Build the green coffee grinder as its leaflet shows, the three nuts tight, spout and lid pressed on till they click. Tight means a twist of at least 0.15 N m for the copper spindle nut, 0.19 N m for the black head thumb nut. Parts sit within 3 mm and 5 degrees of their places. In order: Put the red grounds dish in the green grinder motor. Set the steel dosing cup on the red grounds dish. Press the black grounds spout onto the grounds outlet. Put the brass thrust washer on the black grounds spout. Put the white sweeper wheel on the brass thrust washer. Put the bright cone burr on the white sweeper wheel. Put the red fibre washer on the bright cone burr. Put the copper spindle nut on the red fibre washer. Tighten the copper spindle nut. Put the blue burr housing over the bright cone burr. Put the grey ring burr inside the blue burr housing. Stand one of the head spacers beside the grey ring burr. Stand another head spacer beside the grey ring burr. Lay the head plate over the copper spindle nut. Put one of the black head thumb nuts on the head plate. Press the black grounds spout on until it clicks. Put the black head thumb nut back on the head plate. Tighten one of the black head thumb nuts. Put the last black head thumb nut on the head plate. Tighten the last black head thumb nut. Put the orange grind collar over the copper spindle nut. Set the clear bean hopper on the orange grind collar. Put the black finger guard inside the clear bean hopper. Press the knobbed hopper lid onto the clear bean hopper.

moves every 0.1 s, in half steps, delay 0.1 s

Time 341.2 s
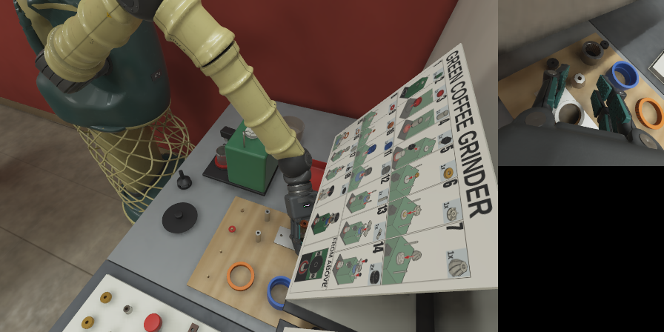C548 R535666325518568429403500476051e453532384

R505520478e504522483
R507524475e503526480
R506522477
R505518481
R504518483
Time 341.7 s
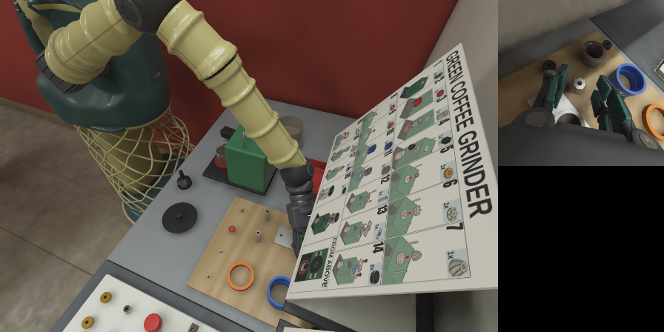C548 R536671319518568429403500476050e454538380

R505516484
R504512485
R502506494
R500502500
hold
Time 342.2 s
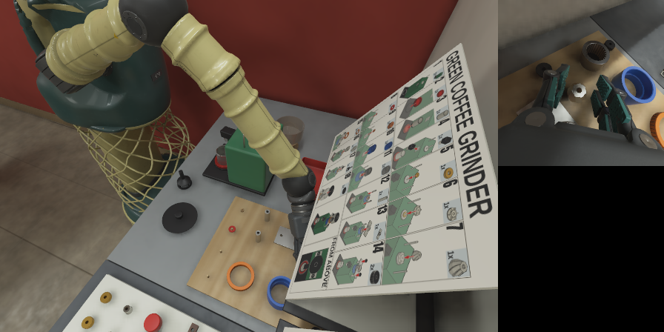C548 R537675316518568429403500476051e455541379

R500500500500500500473
hold
hold
R499498502
hold
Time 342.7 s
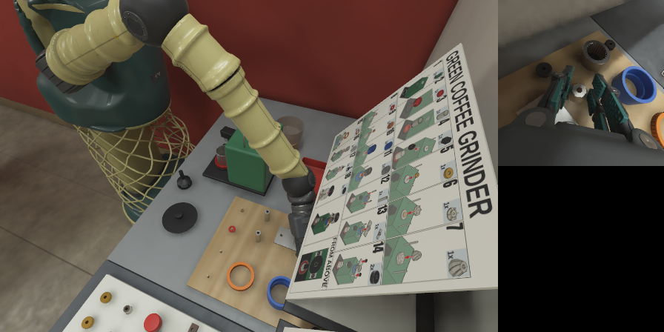C548 R537675316518568429403500476035e455541379

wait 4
R500496503
hold
hold
hold
R500484500
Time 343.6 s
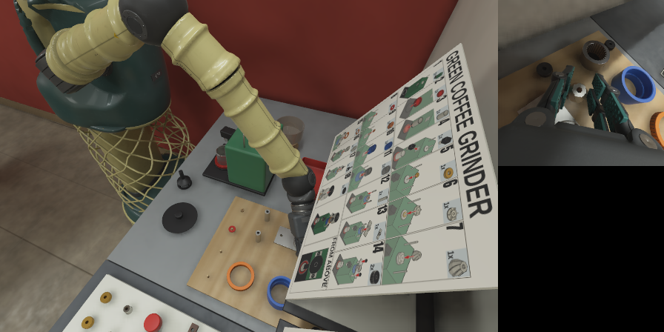C548 R537674316518568429403500476035e455541379

R499470502
R497460510
R492460522500504500500e487468507
R483454543500508500500e483458517
R474448561500510500500e484448533
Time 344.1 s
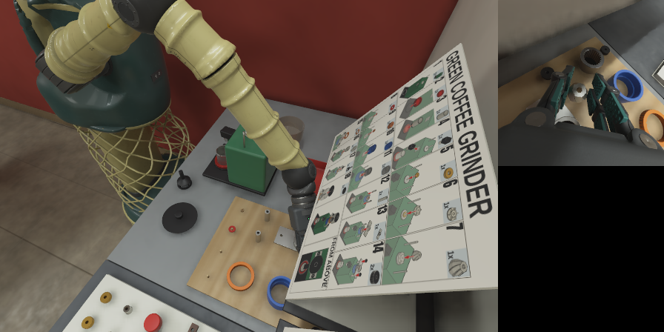C548 R536666319516568429403500477035e452532381

R470440573500512500500e482442542
R467434579500514500500e481440543
R466436581499516502500e479442545
R466436581500516503500e478446547
R467438583502518501500e475448547
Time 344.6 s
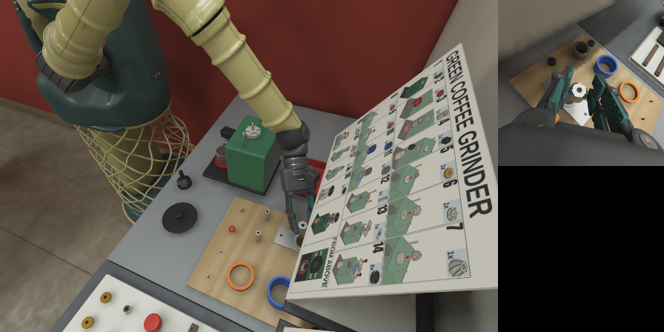C548 R527650340508568427401500489035e446516394

R467436583500518500500e475452547
R467438583499518502500e477454545
R464440584500520503500e477458545
R462442585502520501500e474458546
R462444585500516500500e471458546
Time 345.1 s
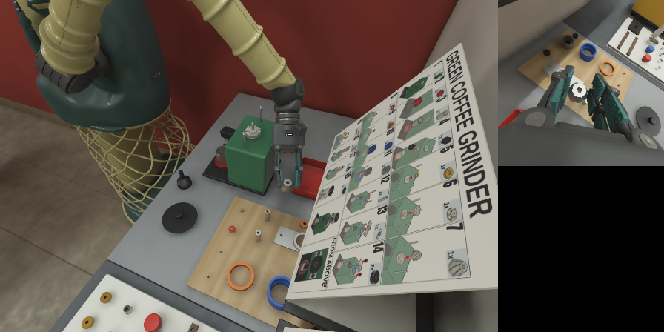C548 R518633362496568427400500505035e439503406

R460446586e467458548
R458450587500506500500e462458547
R457452589502506501500e464462545
R456452587500508503500e465464544
R458454584500512503500e468470543
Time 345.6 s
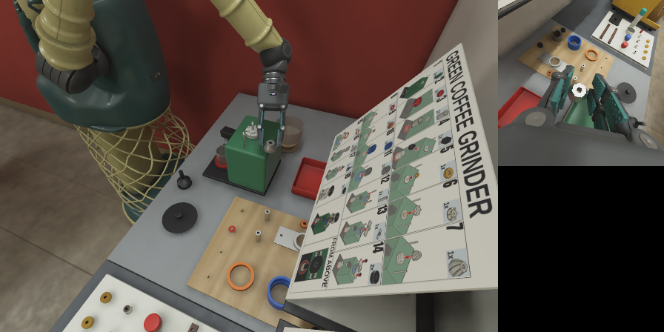C548 R507619386491568427401500512035e429492419

R462456582500514500500e471474543
R467464573500512500500e476480537
R472476557502510501500
R484496533502508501500
R493512515
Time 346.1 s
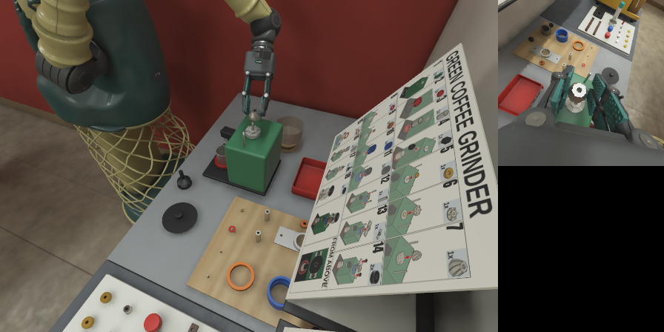C548 R498610405484568429402500522035e423487428

R499512504
R500504503
hold
hold
hold
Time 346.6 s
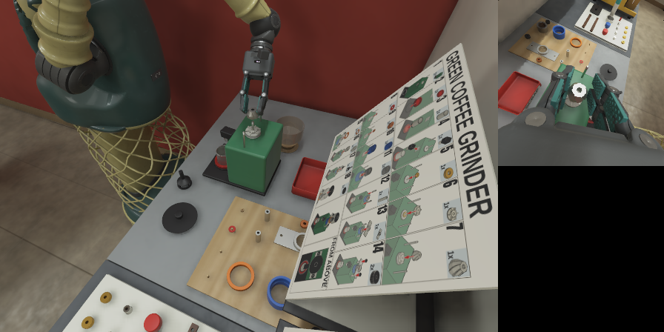C548 R498612406483568429403500523035e424488429

hold
hold
R500500500
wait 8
R500502500
R500506500
R499508502
R499508502
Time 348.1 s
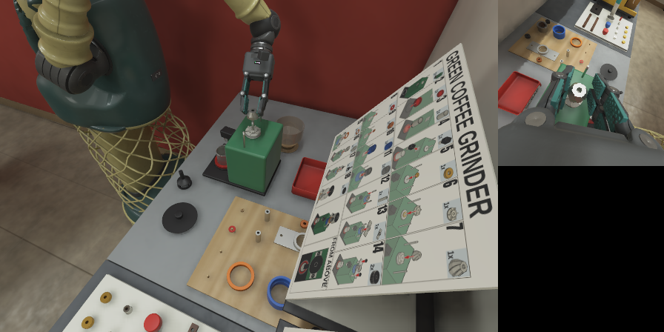C548 R498614406483568429403500523035e425488429

R499510502
R499510502
R500510503e510506498
R500508503e508506496
R500506500
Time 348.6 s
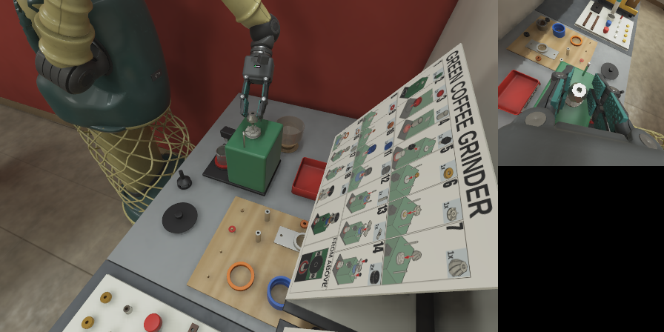C548 R498616406483568429403500523035e427489429

R498504499
R499504502
R499508502
R500500500
hold
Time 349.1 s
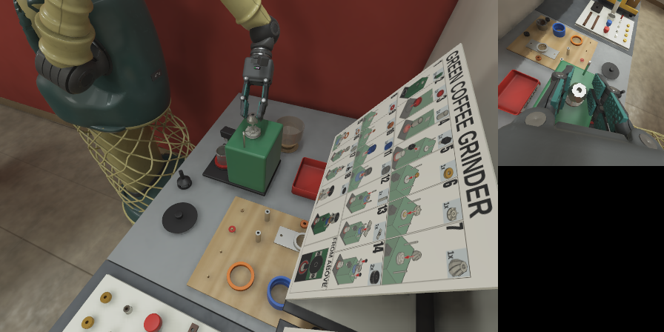C548 R498617406484568428403500523035e427489430

hold
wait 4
R500498500
hold
R500502500
R499508502
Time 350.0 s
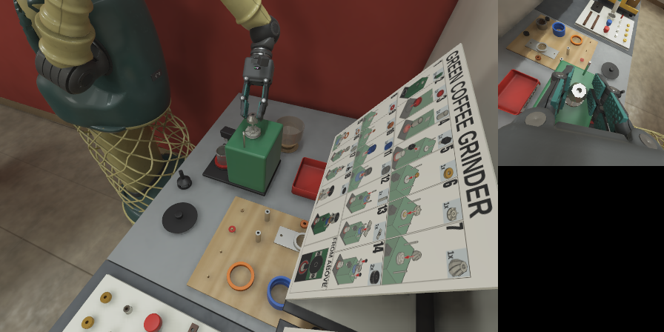C548 R498617406483568429403500523035e427489430

R499512502
R500500500
hold
hold
hold
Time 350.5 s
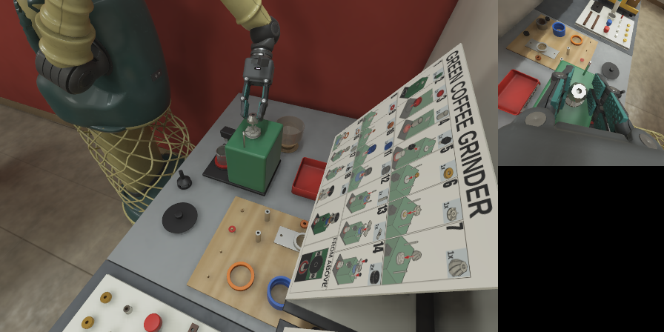C548 R497617406483568429403500523035e427489430

hold
hold
R499498502
hold
R497498500
R498502499
